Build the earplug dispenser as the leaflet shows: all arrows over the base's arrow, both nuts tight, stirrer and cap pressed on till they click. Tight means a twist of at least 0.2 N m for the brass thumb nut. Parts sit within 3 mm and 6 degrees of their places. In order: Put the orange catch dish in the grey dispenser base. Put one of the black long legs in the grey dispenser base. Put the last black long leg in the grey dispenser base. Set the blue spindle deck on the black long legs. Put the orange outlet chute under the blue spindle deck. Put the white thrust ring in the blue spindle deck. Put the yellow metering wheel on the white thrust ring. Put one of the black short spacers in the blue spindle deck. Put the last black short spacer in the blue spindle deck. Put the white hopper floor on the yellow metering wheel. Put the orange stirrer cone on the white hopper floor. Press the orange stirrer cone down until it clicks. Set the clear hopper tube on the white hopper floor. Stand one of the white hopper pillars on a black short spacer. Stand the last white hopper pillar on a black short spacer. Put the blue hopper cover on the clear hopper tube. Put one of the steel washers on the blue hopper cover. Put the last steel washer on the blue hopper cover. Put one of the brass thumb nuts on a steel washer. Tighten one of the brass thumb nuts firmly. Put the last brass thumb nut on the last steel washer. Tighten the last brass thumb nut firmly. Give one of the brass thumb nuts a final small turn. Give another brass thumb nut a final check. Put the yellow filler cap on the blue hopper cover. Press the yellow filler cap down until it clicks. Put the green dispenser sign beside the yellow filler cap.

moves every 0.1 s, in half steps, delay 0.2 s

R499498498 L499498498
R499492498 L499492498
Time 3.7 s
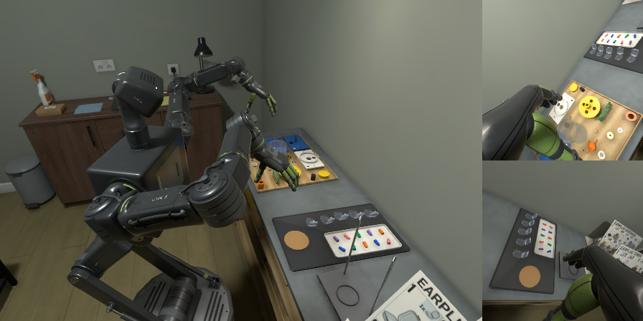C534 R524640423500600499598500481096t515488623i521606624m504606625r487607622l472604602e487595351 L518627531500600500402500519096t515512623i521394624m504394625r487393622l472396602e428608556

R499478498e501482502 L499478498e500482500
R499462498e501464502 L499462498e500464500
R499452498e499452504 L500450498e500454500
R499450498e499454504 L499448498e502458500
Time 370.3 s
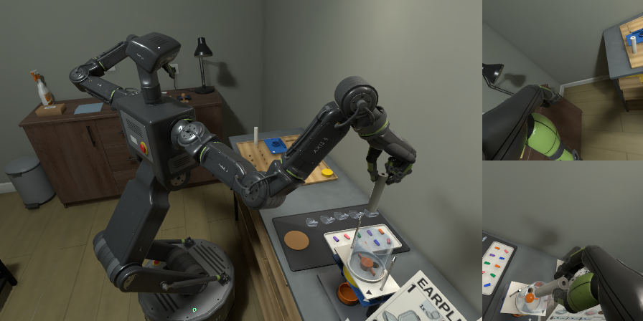C534 R581601370499600500600501491012t515532624i524559625m506560625r490543556l478542551e515610382 L393612617500600500427500432096t515512623i521394624m504394625r487393622l472396602e321594560

R524532434496508501500
R516546456
R508548478
R505538493498502498500
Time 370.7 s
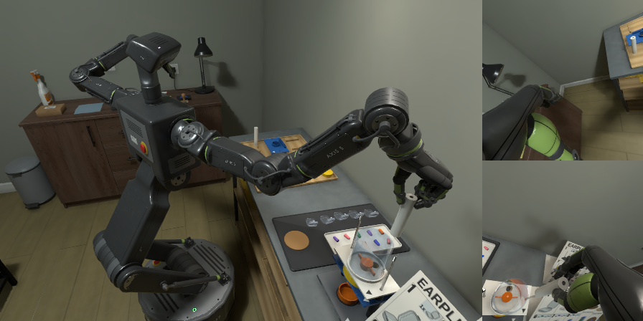C534 R586605354498600500599502485012t515532624i524559625m506560625r490543556l478542551e518607385 L394612617500600500427500432096t515512623i521394624m504394625r487393622l472396602e321594560

R502526500t503517494i498490496m500493497
R501512504
hold
hold
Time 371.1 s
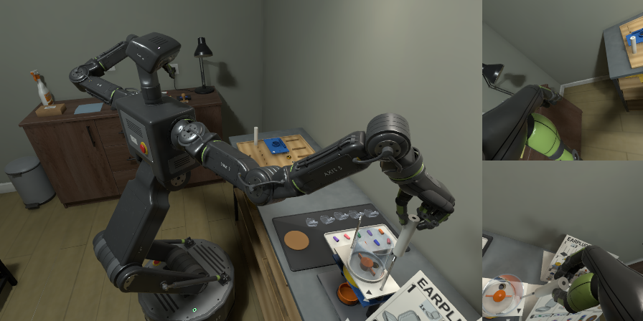C534 R587613351498600499599502484012t516532624i524559625m506560625r490543556l478542551e513611381 L393612617500600500427500432096t515512623i521394624m504394625r487393622l472396602e321594560

hold
R501498504
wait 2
R501500504500500498500
R499504504
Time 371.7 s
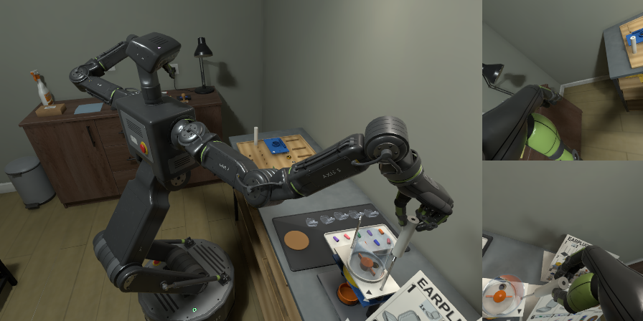C534 R587613351499600499599501484012t516532624i524559625m506560625r490543556l478542551e513611381 L393612617500600500427500432096t515512623i521394624m504394625r487393622l472396602e321594560

R498504502500500498500e493510495
R500504502e498510498 Le501504504
R500506502
R501506504
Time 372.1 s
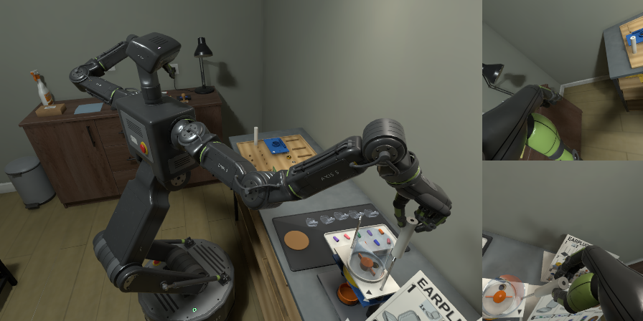C534 R587614351500600499599500484012t516532624i524559625m506560625r490543556l478542551e511613379 L393612617500600500427500432096t515512623i521394624m504394625r487393622l472396602e321595561

R501508504
R501508504t501516495i498489496
R501508504
R500508502
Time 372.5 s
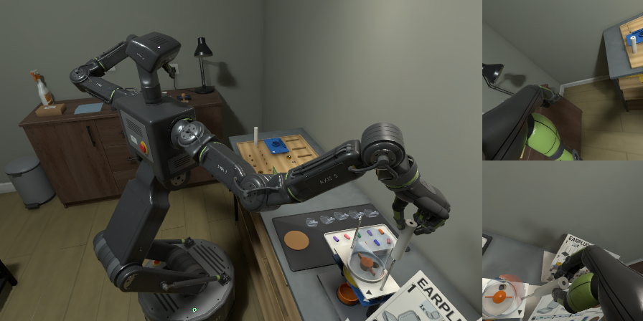C534 R587616352500600499599500484012t516532624i524559625m506560625r490543556l478542551e510615379 L393612617500600500427500432096t515512623i521394624m504394625r487393622l472396602e321595561

R500508502
R501508504
R501508504
hold
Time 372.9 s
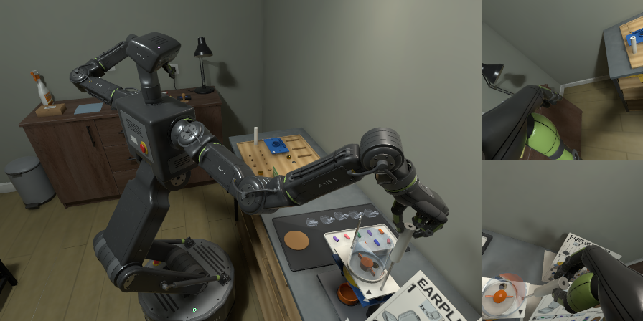C534 R587619351500600499599500484012t515532624i524559625m506560625r490543556l478542551e509616378 L393612617500600500427500432096t515512623i521394624m504394625r487393622l472396602e321595561

R500502502
hold
hold
R499508504
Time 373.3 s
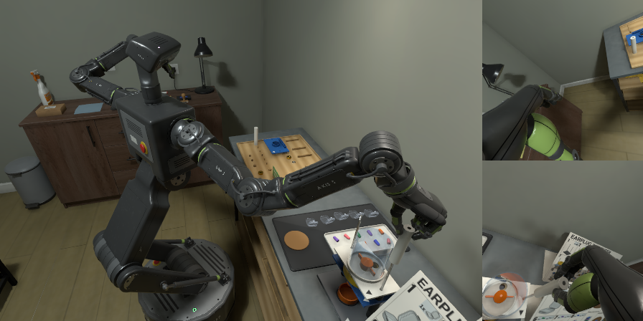C534 R587620352500600499599500484012t515532624i524559625m506560625r490543556l478542551e508616377 L393612617500600500427500432096t515512623i521394624m504394625r487393622l472396602e321595561

R499520504498500500500
R500534502
R502542502
R500552502
R501562504
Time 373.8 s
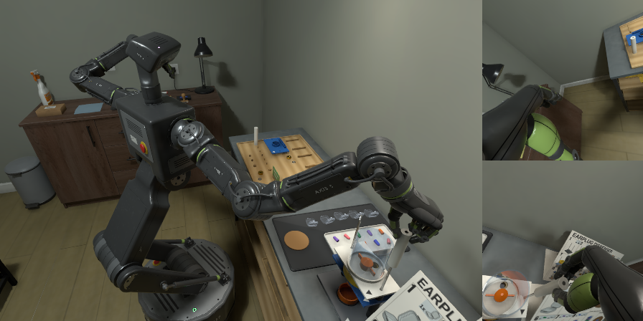C534 R587625352500600498599500484012t515532624i524559625m506560625r490543556l478542551e504620375 L393612617500600500427500432096t515512623i521394624m504394625r487393622l472396602e321595561

R501566504
R500562502e477532494
R500554502
R502542502
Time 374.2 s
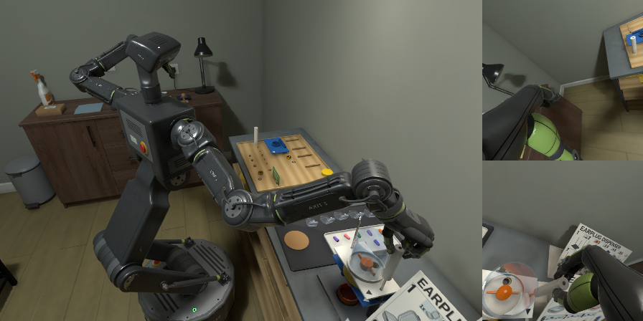C534 R587641352500600498599500484012t515532624i524559625m506560625r490543556l478542551e498626373 L393612617500600500427500432096t515512623i521394624m504394625r487393622l472396602e321595561

R500530500
R500518500m501494498
R502508502
hold
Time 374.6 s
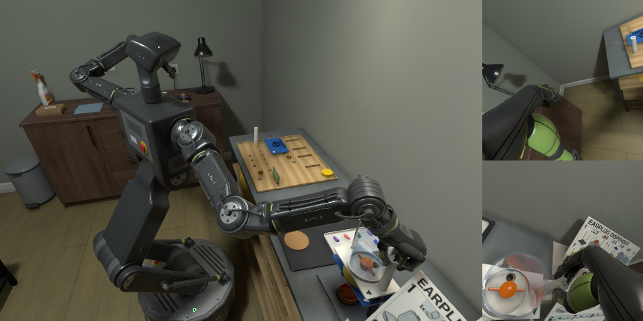C534 R587648352500600498599500485012t516532624i524559625m506559625r490543556l478542551e496629372 L393612617500600500427500432096t515512623i521394624m504394625r487393622l472396602e321595561

R500500502
hold
Rt502513496i498492497m499495498
Rt501504499i499497499m500498499
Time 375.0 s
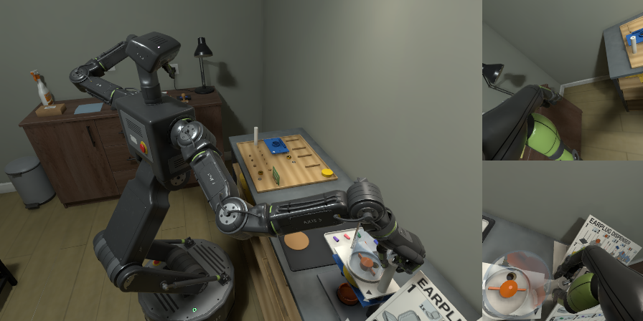C534 R587649352500600498599500485013t515532624i524559625m507560625r490543556l478542551e495629372 L393612617500600500427500432096t515512623i521394624m504394625r487393622l472396602e321595561

Rt500499500i500501500m500501500
Rt500497500i500503500m501503500
Rt500495500i500505500m500505500
Rt499490500i500512500m500512500r500498504l501498502
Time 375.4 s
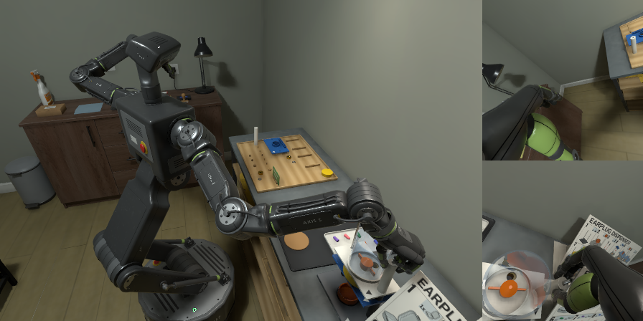C534 R587649352500600498599500485016t516530624i524561625m507561625r490543556l478542551e496629372 L393612617500600500427500432096t515512623i521394624m504394625r487393622l472396602e321595561

Rt499492500r500499504l500499502
Rt500496500i499507500m500506500r500498507l501498506
Rl500499503
Rt500501500r500500504l501498504
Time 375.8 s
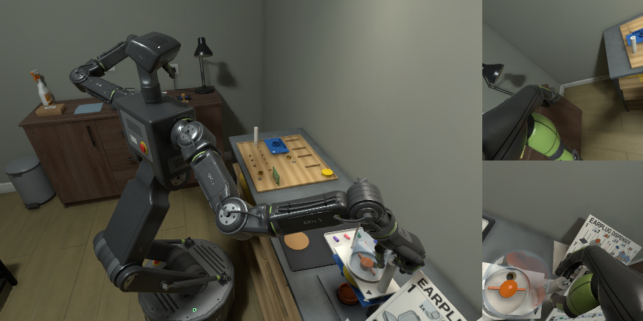C534 R587649351500600498599500485035t515521624i524571625m507572625r490542559l478541553e496629372 L393612617500600500427500432096t515512623i521394624m504394625r487393622l472396602e321595561

Rm499499500r500500502l500499503
Rr500500502
R500496502
R500486502r500500502l500500501
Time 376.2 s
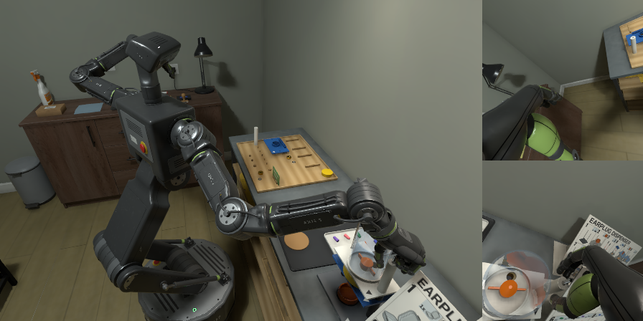C534 R587649352500600498599500485035t515522624i523572625m506572625r490541564l479539558e496629372 L393612617500600500427500432096t515512623i521394624m504394625r487393622l472396602e321595561

R500474502
R501458504
R501448504
R500448502
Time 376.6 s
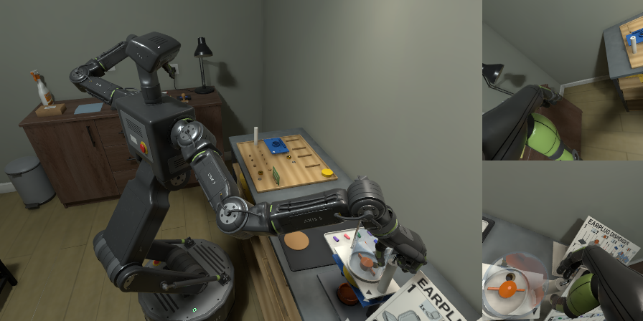C534 R587645351500600498599500485034t515522624i523572625m506571625r490541566l478539559e497627372 L393612617500600500427500432096t515512623i521394624m504394625r487393622l472396602e321595561

R500454502500500500500
R500472502
hold
hold
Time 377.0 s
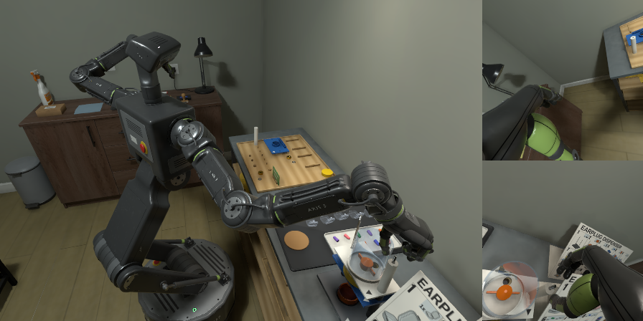C534 R587635352500600499599499485034t515522624i523572625m506571625r490541566l478539559e500623373 L393612617500600500427500432096t515512623i521394624m504394625r487393622l472396602e321595561

hold
hold
R501498504
R501498508
hold
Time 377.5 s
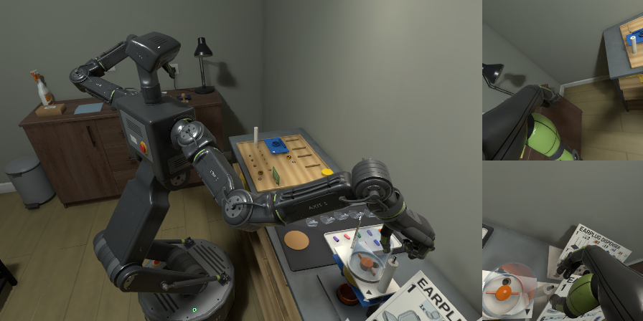C534 R587635351500600499599500484034t515522624i523572625m506571625r490541566l478539559e500623373 L393612617500600500427500432096t515512623i521394624m504394625r487393622l472396602e321595561

R499498506
hold
hold
hold
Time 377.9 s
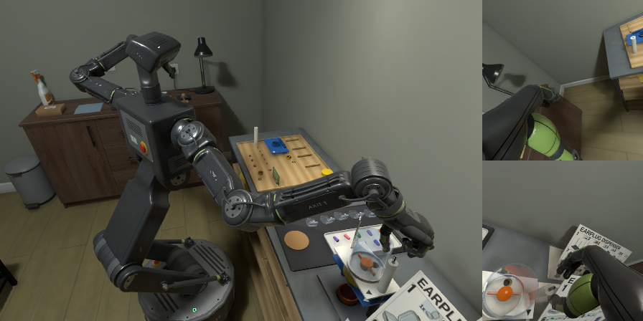C534 R587635352500600499599500484034t515522624i523572625m506571625r490541566l478539559e500623373 L393612617500600500427500432096t515512623i521394624m504394625r487393622l472396602e321595561

R499486506t500498500i500501500m500502500
R497474515
R490472534500498500500
R486478556502496500500e496512499
R479490575502494502500r500499500e485520497
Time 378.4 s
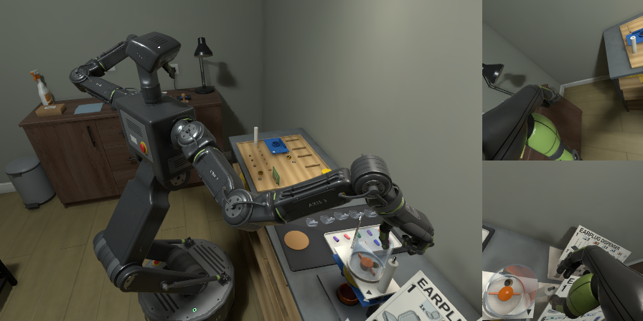C534 R586632354500600499599499485037t515521624i523573625m506573625r490541566l478539559e500623373 L393612617500600500427500432096t515512623i521394624m504394625r487393622l472396602e321595561

R474500590502492502500e480520493
R472508601504492501500e479522494
R471514605504492501500e481522495
R471516607504492501500e485516497
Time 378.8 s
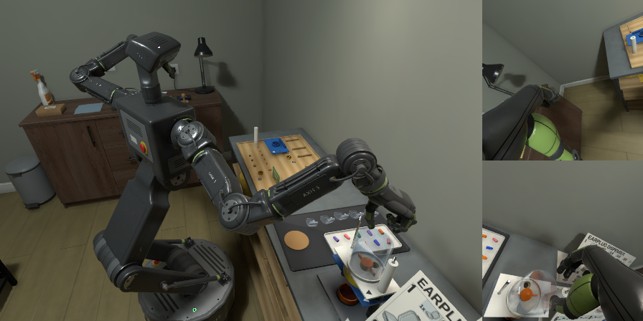C534 R581631371500600500599500489038t515520624i523573625m506573625r490540566l478539559e496627372 L393612617500600500427500432096t515512623i521394624m504394625r487393622l472396602e321595561

R471518609504492501500e487516498
R471518607504492501500e496508501
R473516607504492501500e500506502
R473516607504492501500e507500503
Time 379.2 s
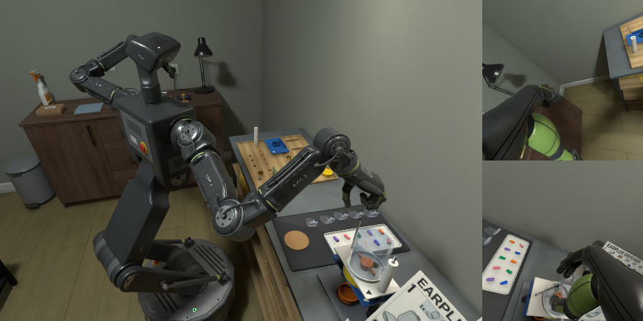C534 R574635396500600503600500496038t515520624i523573625m506573625r490540566l478539559e493631371 L393612617500600500427500432096t515512623i521394624m504394625r487393622l472396602e321595561

R473516605504492501500e511496504
R473516607505492503500e517492505
R471516607504492501500e524486510
R473516605504492501500
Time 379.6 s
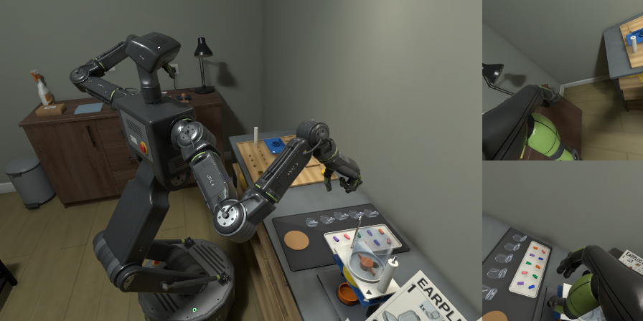C534 R568638416499600505600501501038t515520624i523573625m506573625r490540566l478539559e496630372 L393612617500600500427500432096t515512623i521394624m504394625r487393622l472396602e321595561

R473516605504492501500
R473516605504492501500
R471516607504492501500
R473516605504492501500
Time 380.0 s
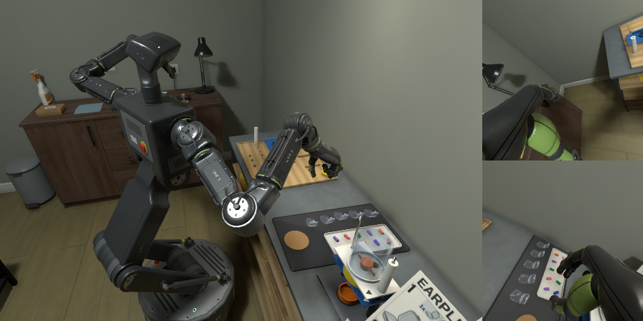C534 R561642442498600508600501507038t515520624i523573625m506573625r490540566l478539559e503624375 L393612617500600500427500432096t515512623i521394624m504394625r487393622l472396602e321595560

R473516605504492501500
R473516605504490501500
R471518605504490501500
R473516605504492501500
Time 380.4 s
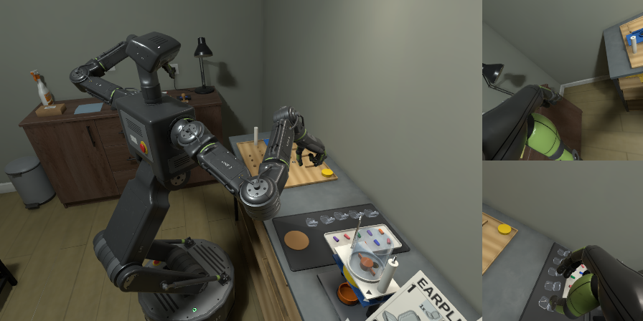C534 R556646462497599510599502512038t515520624i523573625m506573625r490540566l478539559e515615383 L393612617500600500427500432096t515512623i521394624m504394625r487393622l472396602e321595560

R470516603504492501500
R472516603504492499500e557448585
R472516603504492499500e554448594 Le502496498
R472514603504494501500
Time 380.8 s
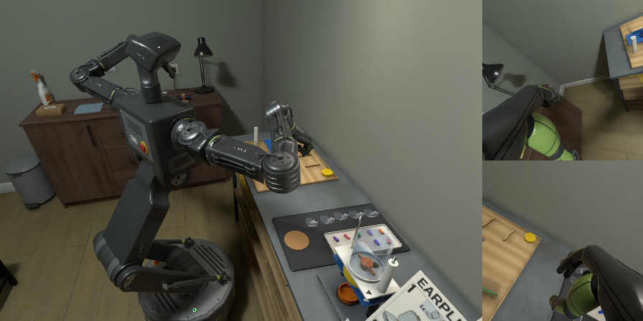C534 R549650484496599512598502519038t515520624i523573625m506573625r490540566l478539559e529604399 L393612617500600500427500432096t515512623i521394624m504394625r487393622l472396602e321595561

R470516603504492501500
R472518603504492501500
R472516601504492501500
R470516601504492501500e516482607
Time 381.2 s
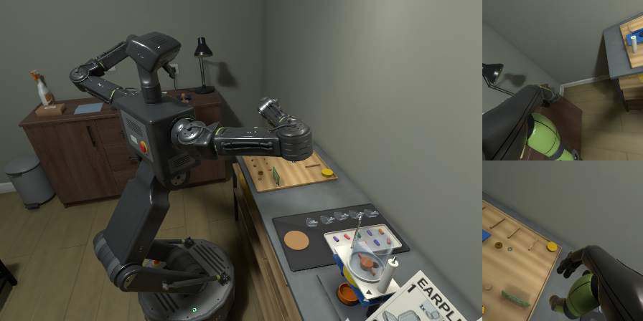C534 R543654510494599514597502525038t515520624i523573625m506573625r490540566l478539559e538597421 L393613617500600500427500432096t515512623i521394624m504394625r487393622l472396602e321594560

R470516601504492499500
R470514601504492499500
R472514601504492501500
R472516601504492501500
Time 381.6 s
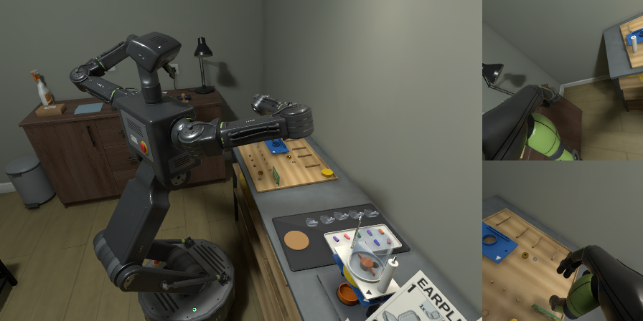C534 R536658532493599516595502531038t515520624i523573625m506573625r490540566l478539559e541595445 L393613617500600500427500432096t515512623i521394624m504394625r487393622l472396602e321594560

R472516601504492501500e483508597
R472516599506492499500e477508594
R472514599506492499500e474514588
R472514599504492501500e468520589
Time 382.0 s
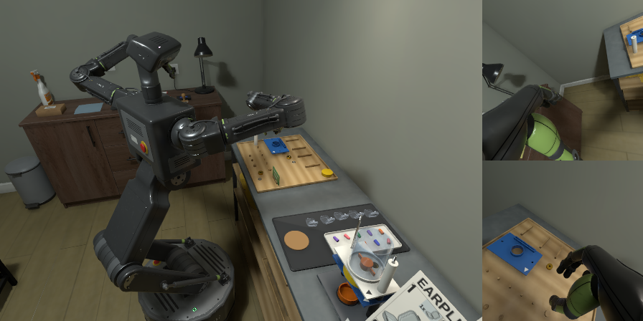C534 R531661552491598517593502536038t515520624i523573625m506573625r490540566l478539559e537597466 L393613618500600500427500432096t515512623i521394624m504394625r487393622l472396602e321595560

R472516601504492501500e462524589
R472516599504492499500e457526583
R473514597506494499500e451524578
R476514590506494499500
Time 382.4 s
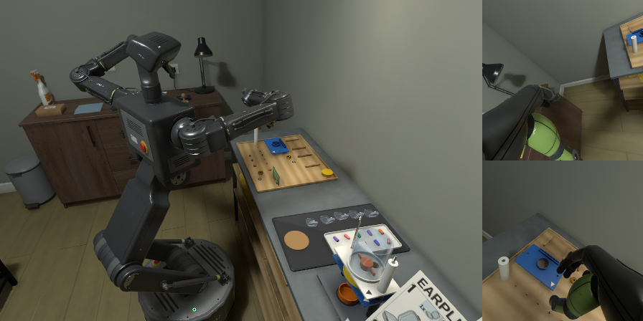C534 R523666577490598519591501542038t515520624i523573625m506573625r490540566l478539559e529602485 L393613618500600500427500432096t515512623i521394624m504394625r487393622l472396602e321594560

R478516581504494499500
R482516566504494499500
R487518549
R493518530502498500500e474532525
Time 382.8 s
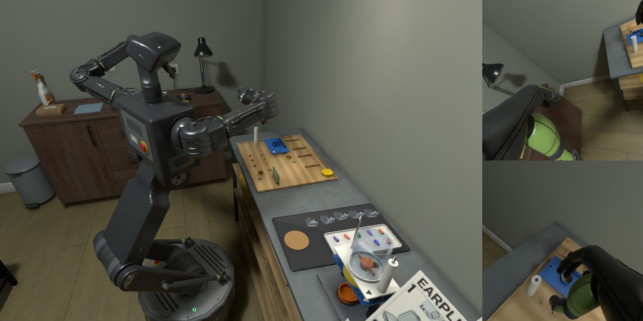C534 R518670596489597521589500546038t515520624i523573625m506573625r490540566l478539559e519608499 L393613618500600500427500432096t515512623i521394624m504394625r487393622l472396602e321594560

R497518515e483532515
R499510504
R500502500502500500500
R502498498
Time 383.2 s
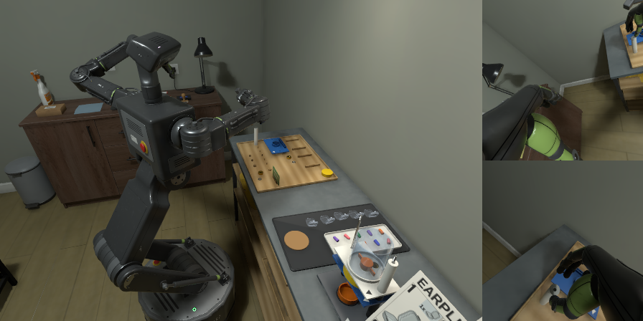C534 R517674601488597521588500547038t515520624i523573625m506573625r490540566l478539559e515614503 L393613618500600500427500432096t515512623i521394624m504394625r487393622l472396602e321594560

hold
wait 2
R501496496
R501496492
hold
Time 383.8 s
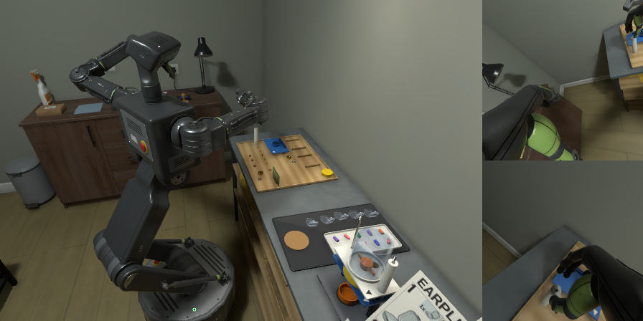C534 R517674601488597522588500547038t515520624i523573625m506573625r490540566l478539559e515614503 L393613618500600500427500432096t515512623i521394624m504394625r487393622l472396602e321594560

hold
hold
R497510496
R497522496e498524498
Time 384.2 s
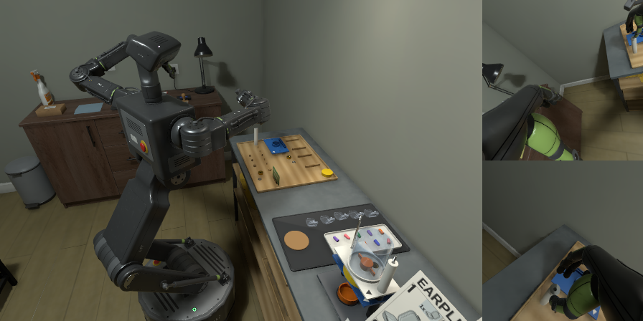C534 R517674600489597522588500547038t515520624i523573625m506573625r490540566l478539559e515613502 L393613618500600500427500432096t515512623i521394624m504394625r487393622l472396602e321594560

R499532496e496536501
R501536496e496542499
R500530498e492540501
R500522498
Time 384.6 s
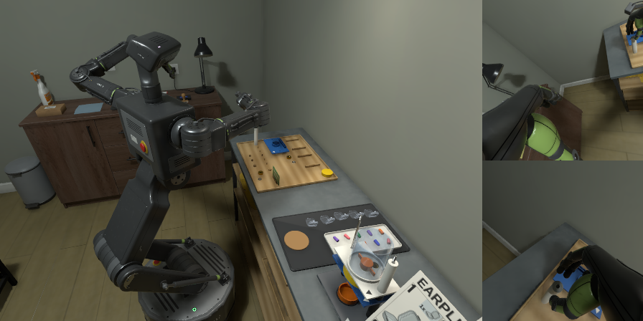C534 R517680600488597522588500547038t515520624i523573625m506573625r490540566l478539559e515620502 L394613618500600500427500432096t515512623i521394624m504394625r487393622l472396602e321594560

hold
hold
hold
R501498496t500505500i500495500m500495500
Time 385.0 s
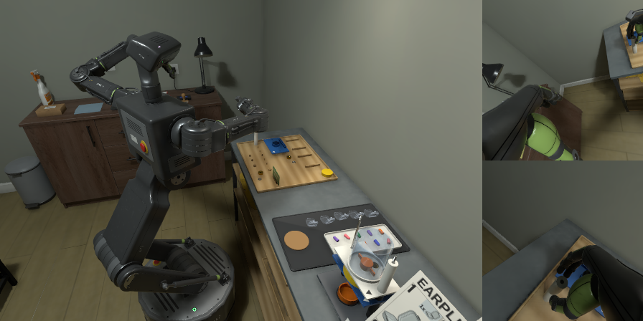C534 R517683600488597522588500547038t515520624i523573625m506573625r490540566l478539559e514623502 L393613618500600500427500432096t515512623i521394624m504394625r487393622l472396602e321594560

hold
Ri500495500m500495500
Rt500504500i500495500m500495500
Rt500504500i500495500m500495500
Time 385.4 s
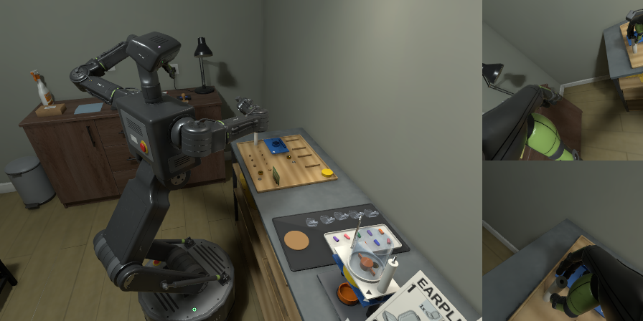C534 R517683600488597522588500547028t515525624i523568625m506568625r490540566l478539559e515623502 L393613618500600500427500432096t515512623i521394624m504394625r487393622l472396602e321594560

Ri500495500m500495500
Rt500504500i500495500m500495500
Rt500504500i500495500m500495500
Rt500504500i500494500m500495500
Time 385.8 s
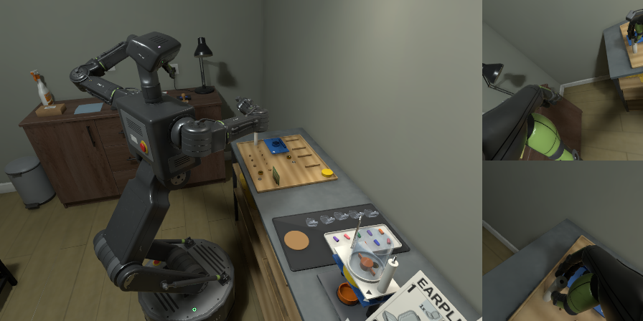C534 R517683600488597522588500547019t515529624i523562626m506563626r490540566l478539559e515623502 L393613618500600500427500432096t515512623i521394624m504394625r487393622l472396602e321594560

Rt500499500i500499500m500494500
Rt500503499i500497499m500498499
Rt501511497i499495498m500497498r500501498l501501499
R500498498t501518495i499493498m500496497r500500497l501501497
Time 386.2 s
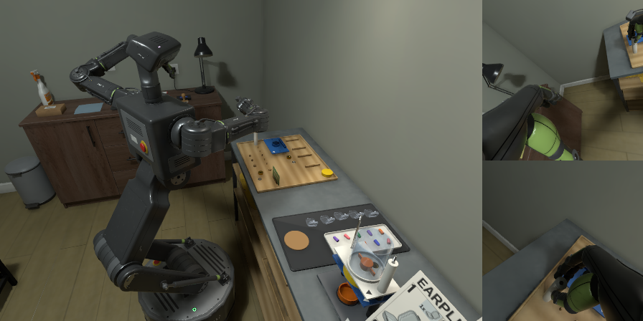C534 R517683600488597522588500547016t515528625i524560626m506558626r490540566l478539559e515623502 L393613618500600500427500432096t515512623i521394624m504394625r487393622l472396602e321594560

Rt501514496i499494498
Ri499493498r500500497
Rm500493497r500500497l500500498
Rt502513497l500500498
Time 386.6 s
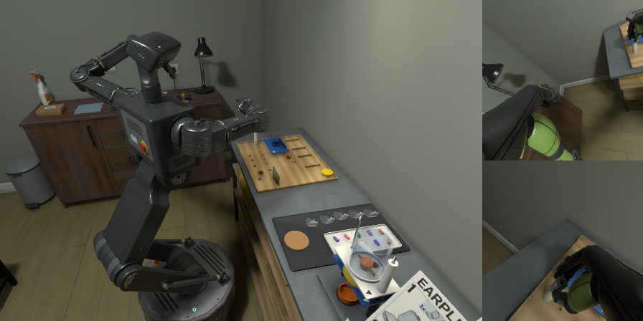C534 R517683600488597522588500547014t515531624i524560626m506560626r490540563l479540556e514623502 L394613618500600500427500432096t515512623i521394624m504394625r487393622l472396602e321594560

Rr500500497l500501498
Rt502514496i498492497r500500497l501501498
R500490498l500501498
R502480498m499492497r500501497l500501498e500500500
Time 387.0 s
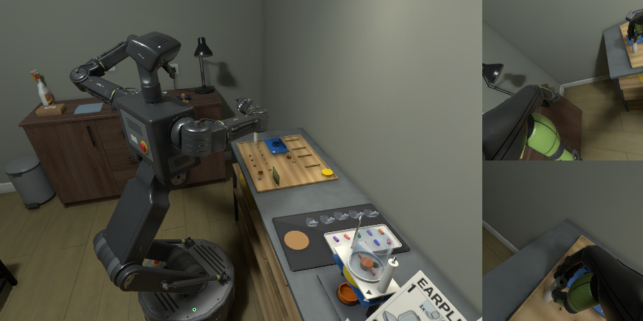C534 R517683600488597522588500547014t515531624i524560626m506560626r490540560l479540554e514623502 L393613618500600500427500432096t515512623i521394624m504394625r487393622l472396602e321594560

R501466496t502515495l500500498e504500497
R503454493i498491497m500492496l500501498e507494495
R507446480r499501499e521482482
R512444457e540474464
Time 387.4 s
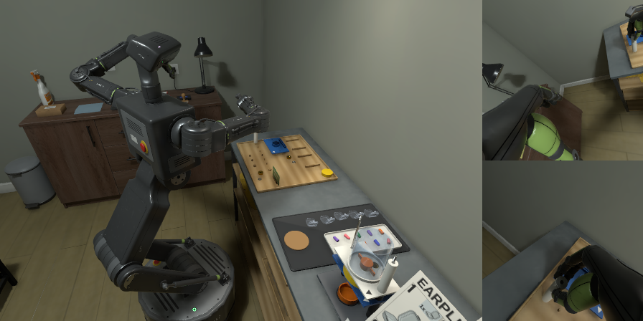C534 R517676599488597522588500547013t516531624i524559626m506559626r490541557l478541551e516623501 L393613618500600500427500432096t515512623i521394624m504394625r487393622l472396602e321594560

R520450431500502500500t501516495i498491497m500492496r499501499e553476447
R525456414500504502500t501517495r500502499e560478430
R529464403500504502500m499491496e560480420
R530468399e554480419
